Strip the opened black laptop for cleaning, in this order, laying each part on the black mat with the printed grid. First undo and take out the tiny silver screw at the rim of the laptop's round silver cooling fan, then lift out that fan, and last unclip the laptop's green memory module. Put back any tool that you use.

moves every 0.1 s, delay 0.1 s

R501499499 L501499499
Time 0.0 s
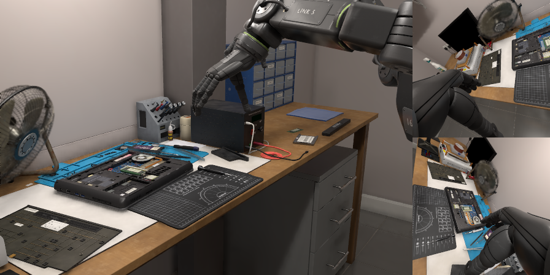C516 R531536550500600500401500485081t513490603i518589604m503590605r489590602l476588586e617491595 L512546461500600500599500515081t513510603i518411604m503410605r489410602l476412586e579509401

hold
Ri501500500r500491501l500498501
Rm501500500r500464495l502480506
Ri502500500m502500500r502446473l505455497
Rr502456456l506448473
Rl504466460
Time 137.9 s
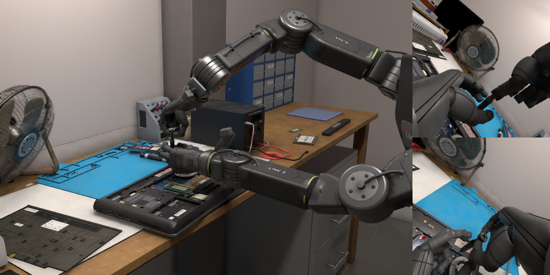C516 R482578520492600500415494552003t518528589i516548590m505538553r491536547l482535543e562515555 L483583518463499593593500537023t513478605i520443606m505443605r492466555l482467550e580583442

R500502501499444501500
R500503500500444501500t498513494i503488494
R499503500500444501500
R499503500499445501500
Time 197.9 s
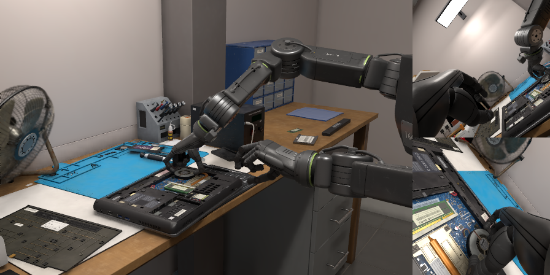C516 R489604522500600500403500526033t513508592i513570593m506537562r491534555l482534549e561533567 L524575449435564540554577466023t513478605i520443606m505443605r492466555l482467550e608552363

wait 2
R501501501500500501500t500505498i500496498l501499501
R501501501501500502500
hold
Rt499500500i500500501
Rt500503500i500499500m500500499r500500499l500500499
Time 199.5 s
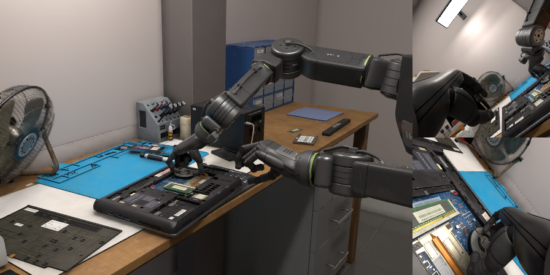C516 R490604521498600501403498526023t513513591i514560590m506537555r492534550l482533545e561533567 L524575449435564540554577466023t513478605i520443606m505443605r492466555l482467550e608552363

R500500501m500500498r500501498l500501498
Rm500501498
R500500501r500501499
Rr500501499l500501499
hold
Rr500501499
hold
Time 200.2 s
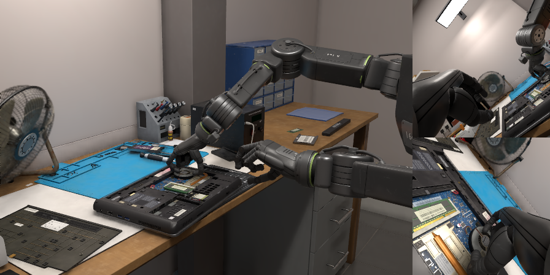C516 R490604521499600501403498526022t513515591i514560590m506538553r492536547l482535542e561533568 L524575449435564540554577466023t513478605i520443606m505443605r492466555l482467550e607552363

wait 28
R499498501t500504499l500500501
Rt500500499i499504501m500499504r500499503
R499496501t499496500i499508502m500498506r500498507l501499504
R499495500500499500500t499494500i499509502m500499506r500499505l501498506
R499494500500495499500t498494500m500500505
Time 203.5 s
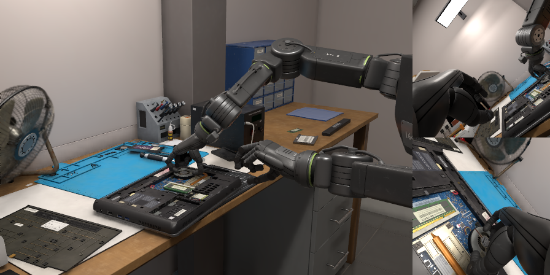C516 R489604522498600501403498526026t513512591i513566592m506536557r492534551l482534545e561533568 L524575449435564540555577466023t513478605i520443606m505443605r492466555l482467550e608552363

R499496499499490499500t500497500m500500504r500500502
R500497499499491499500
Rl500500501
R501499500r500500502l500500501
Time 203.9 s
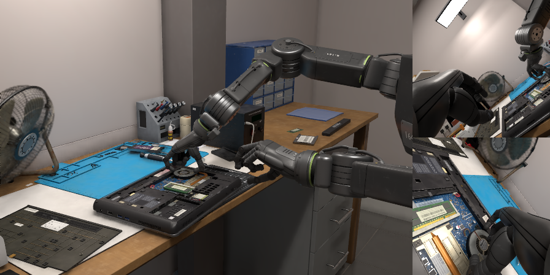C516 R489603521500600500402500518032t512508591i513570592m506536562r492534554l482533549e562533569 L524575449435564540554577466023t513478605i520443606m505443605r492466555l482467550e608552363

hold
R501501500
R501502500
R501503500
R501503501
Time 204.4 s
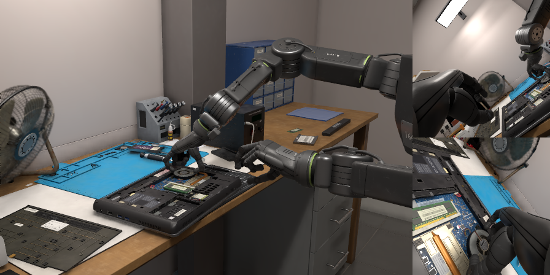C516 R489603521500600500401500517032t513508591i513570592m506536562r492534556l482533550e562533569 L524575449435564540554577466023t513478605i520443606m505443605r492466555l482467550e608552363

R501503501
hold
R501501500
hold
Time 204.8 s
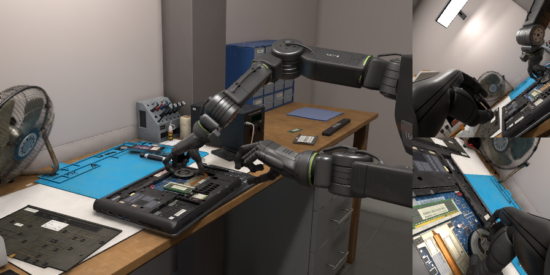C516 R489604521500600500401500517032t513508591i513570592m506536562r492534556l482533550e562534569 L524575449435564540554577466023t513478605i520443606m505443605r492466555l482467550e608552363

hold
R501499500
R501498500500499500500
R501498499500497500500
R500498498500495500500
R501499498500495500500
R501501499
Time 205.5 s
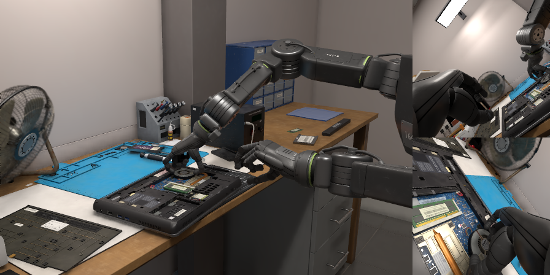C516 R489604521500600500401500513032t513508591i513570592m506536562r492534556l482533550e562534569 L524575449435564540555577466023t513478605i520443606m505443605r492466555l482467550e608552363

hold
R501502500
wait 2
R500500500t501498502i500502502
R501499500t502497503
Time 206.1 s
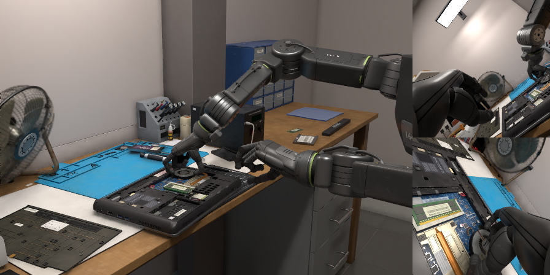C516 R489604521500600500401500511032t512509591i513570592m506536562r492534556l482533550e562534570 L524575449435564540554577466023t513478605i520443606m505443605r492466555l482467550e608552363

R501498500500500499500
R502499500t503497502
R502501500500500499500
R502502500
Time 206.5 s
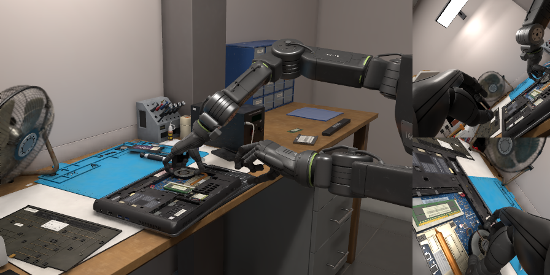C516 R489604521501600500401501511034t514507593i513572594m506536562r492534556l482533550e562534569 L524575449435564540554577466023t513478605i520443606m505443605r492466555l482467550e608552363

R502503500t501498501
Rt500498501
R501503500t500497501
R501503500500500500500
Rt500497501
hold
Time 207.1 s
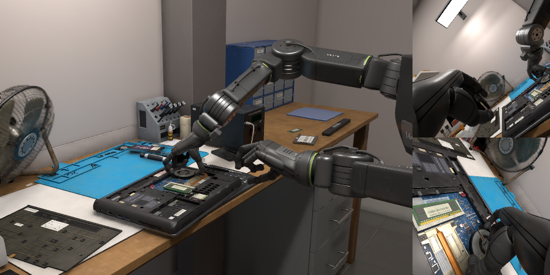C516 R489604520502600500401502511034t514507593i513572594m506536562r492534556l482533550e562534569 L524575449435564540554577466023t513478605i520443606m505443605r492466555l482467550e608552363

hold
R500502501500501498500
R499502502499501497500t500496501
R498501502
Rt499497500i499500500
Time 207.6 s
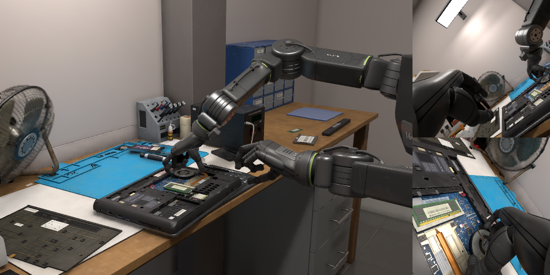C516 R489604521504600500401504512035t514507593i513571594m506536562r492534556l482533550e562534569 L524575449435564540554577466023t513478605i520443606m505443605r492466555l482467550e608552363

R500501501t500498499
Rt501499499
Rt500501500i499502501
R501501501t499502500
Rt499503500
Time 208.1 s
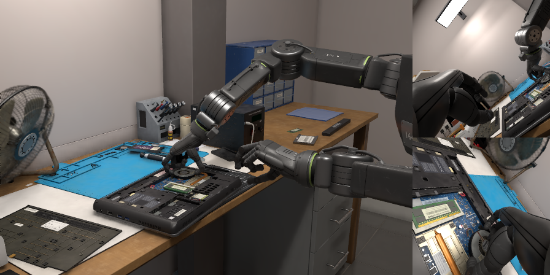C516 R489604521504600499401504512035t513506593i513571594m506536562r492534556l482533550e562534569 L524575449435564540554577466023t513478605i520443606m505443605r492466555l482467550e608552363

Rt499502500i499503501
Rt500507497i500496498
hold
hold
Rt500501499i501497499
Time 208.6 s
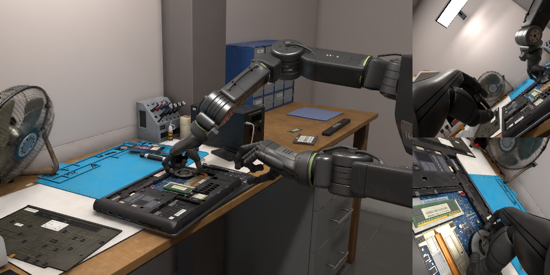C516 R489604521505600499401505512028t513512591i513568592m506536562r492534556l482533550e562534569 L524575449435564540555577466023t513478605i520443606m505443605r492466555l482467550e608552363

Rt500502500r500500499
Rt500504500i501495499m500500498r500500497l500500498
Rm500500497
Rl501500498
Rt500502500i500495499m500500497r500500498l501500498
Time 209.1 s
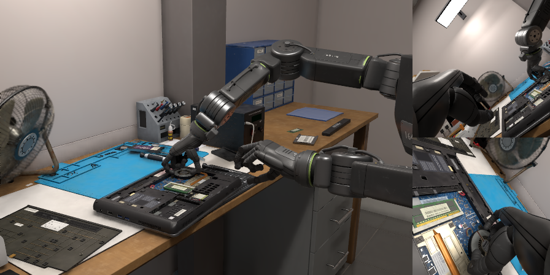C516 R488605521505600499401505512023t513516590i513567591m506536559r492534553l482533548e562534569 L524575449435564540555577466023t513478605i520443606m505443605r492466555l482467550e608552363

Rm500500497r500500498
Rr500500498l500500498
Rm500500497r500500498l500500498
Rr500500498
Rm500501498l500501499
Rr499501499l500501499
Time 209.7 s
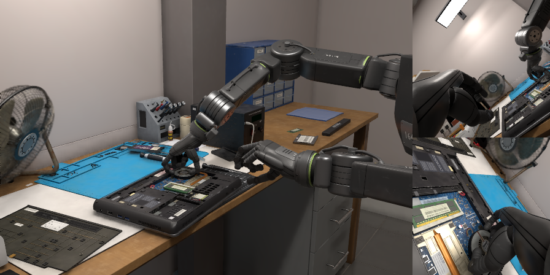C516 R488605521505600499401505512022t513517590i513567591m506536555r492534550l482533545e562534569 L524575449435564540555577466023t513478605i520443606m505443605r492466555l482467550e608552363

hold
Rr500501499l500501499
Rr500501499
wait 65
R502498500
R502496500t500499500i500496499m500500501r500500501l500500501
R501495500501502502500t500495501i500500501m500499504r500498502l500500502
R500494500501504504500t500491502i500503501m500500505r500499505l500499503e499494496
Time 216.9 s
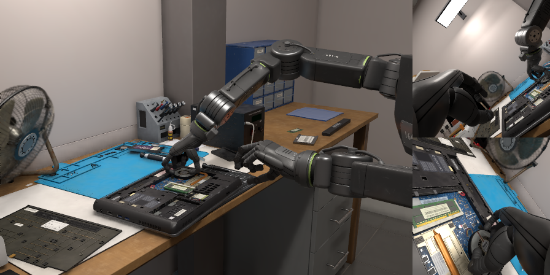C516 R489604521505600499401505512022t513517590i513567592m506537555r492535549l482535544e562534569 L524575449435564540555577466023t513478605i520443606m505443605r492466555l482467550e608552363

Rt500491502i500504501m500500505r500499503l501498505e499497497
Rm500500505r500500503l500499504
hold
Rr500500502
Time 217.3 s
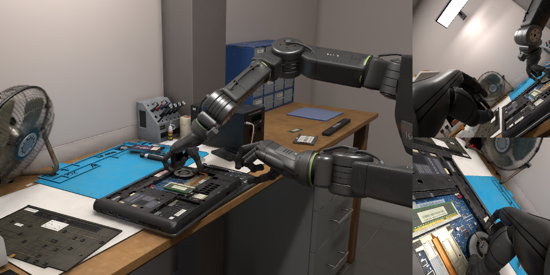C516 R488603521501600500401501515033t513508592i513571593m506537561r492534553l482533549e562533568 L524575449435564540554577466023t513478605i520443606m505443605r492466555l482467550e608552363

R501501500r500500502
R502502500l501500501
R501503500
R501503500
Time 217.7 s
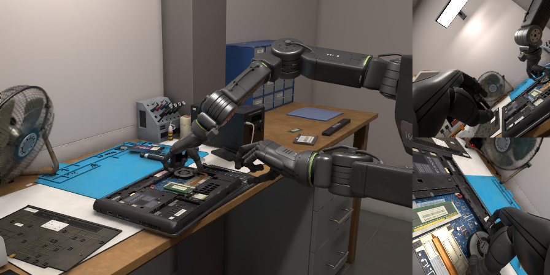C516 R488604521501600500401501515033t513508592i513571593m506536562r492534555l482533550e562533568 L524575449435564540554577466023t513478605i520443606m505443605r492466555l482467550e608552363

R501503500
hold
R501502500
R501502500i499501501
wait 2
R502501500
